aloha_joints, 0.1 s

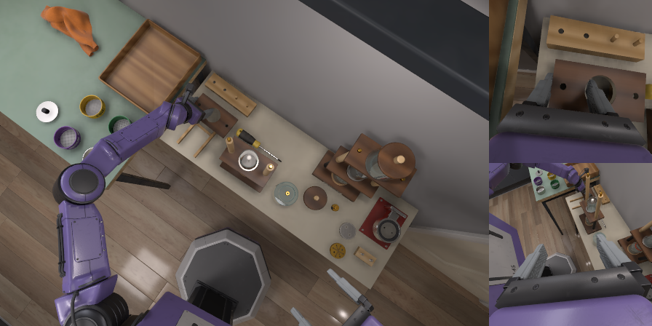R joints 144 84 75 140 113 73 -29, 329 -123 1214, 23 70 -67, 94 -33 -2, 94. L joints 90 46 47 64 111 20 -10, 675 389 794, 56 -13 -82, -22 -98 0, 63. Torso joints 768. Base. Camera 428 89 1794, 13 6 -99, 45 -89 0
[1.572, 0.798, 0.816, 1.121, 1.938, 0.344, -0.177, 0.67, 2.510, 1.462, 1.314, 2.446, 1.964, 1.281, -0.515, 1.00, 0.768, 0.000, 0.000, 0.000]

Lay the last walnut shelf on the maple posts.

[1.727, 0.833, 0.773, 1.213, 1.881, 0.439, -0.156, 0.57, 2.510, 1.465, 1.314, 2.447, 1.964, 1.283, -0.515, 1.00, 0.768, 0.000, 0.000, 0.000]
